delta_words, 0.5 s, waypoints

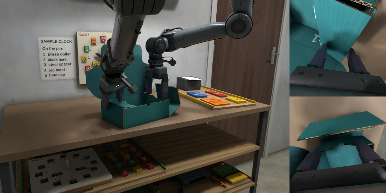R 55 225 1016, 4 100 4, 63 1 -78, 92. L -125 229 888, -14 82 55, -74 28 -61, 54. Base. Camera 314, 0 23 97, 100 -1 0

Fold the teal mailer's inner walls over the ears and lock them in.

R right 2 down 7 near 2 tipnear 1 tipright 1 close 1 L left 7 down 46 near 6 tipnear 10 tipleft 12 close 19 B500500500
